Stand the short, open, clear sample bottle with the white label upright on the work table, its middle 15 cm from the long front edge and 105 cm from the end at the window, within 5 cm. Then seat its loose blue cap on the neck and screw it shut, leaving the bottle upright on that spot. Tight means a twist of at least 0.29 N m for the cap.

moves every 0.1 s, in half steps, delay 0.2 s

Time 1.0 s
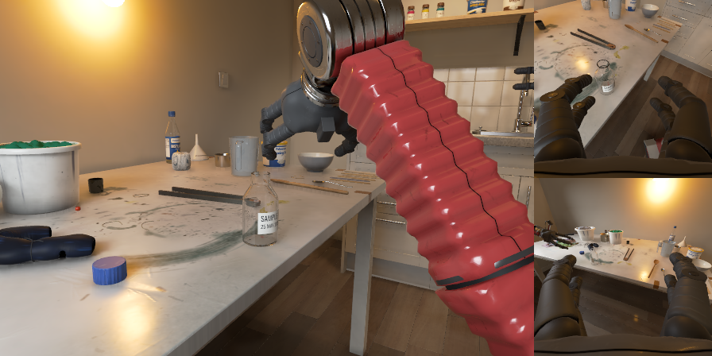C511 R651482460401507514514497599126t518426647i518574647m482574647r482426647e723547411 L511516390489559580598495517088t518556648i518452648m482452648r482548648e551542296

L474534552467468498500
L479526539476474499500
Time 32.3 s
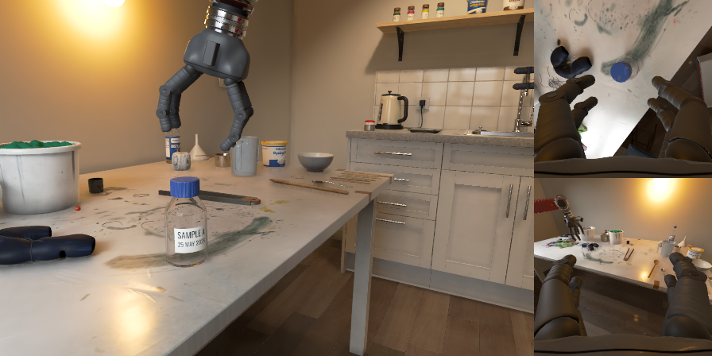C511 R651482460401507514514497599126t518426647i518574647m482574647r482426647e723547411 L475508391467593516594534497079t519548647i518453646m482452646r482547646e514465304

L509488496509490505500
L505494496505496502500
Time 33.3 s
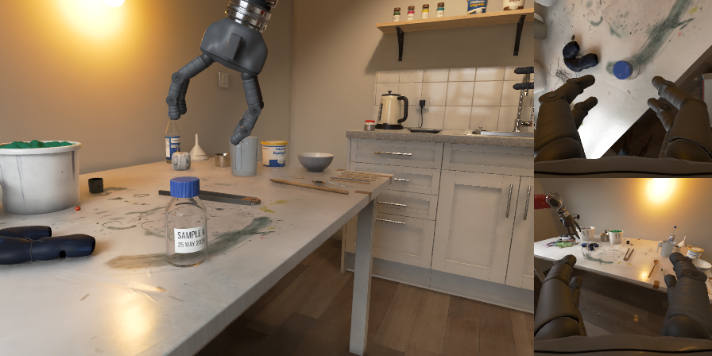C511 R651482460401507514514497599126t518426647i518574647m482574647r482426647e723547411 L477506390462591519593537505079t519548647i518453646m482452646r482547646e516461299

hold
hold
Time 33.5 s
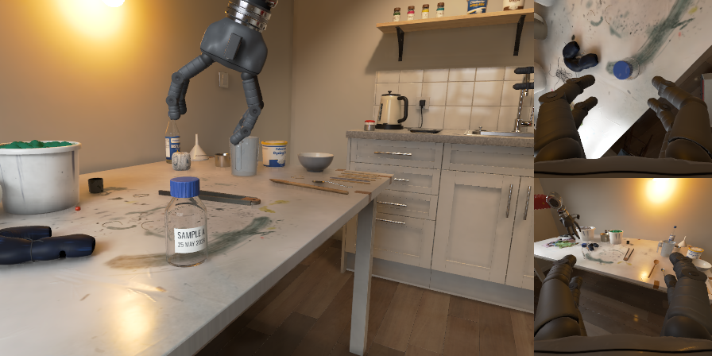C511 R651482460401507514514497599126t518426647i518574647m482574647r482426647e723547411 L477506390462591519593537505079t519548647i518453646m482452646r482547646e516461299

hold
hold
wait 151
done
